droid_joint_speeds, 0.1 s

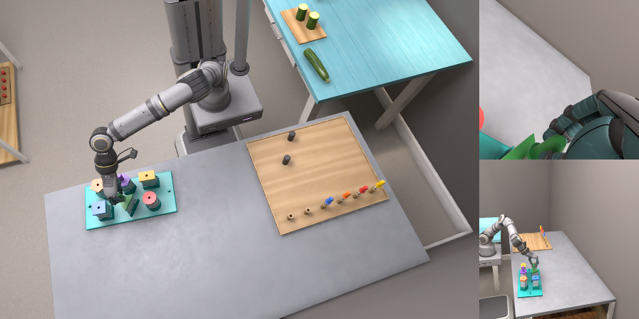R joints 23 44 -56 80 76 61 -75, 407 -429 974, 4 0 -100, 93 -36 4, 8, tips 13 28 104, 21 49 105, 6 48 105. Torso joints 515. Base. Camera 822 -198 1988, -38 17 -91, 33 94 4

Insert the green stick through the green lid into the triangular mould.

[0.03, 0.04, 0.08, 0.07, 0.07, -0.08, -0.11, 1.00, 0.000, 0.000, 0.000, 0.000, 0.000, 0.000, 0.000, 0.000, 0.000, 0.000, 0.000, 0.000, 0.00]
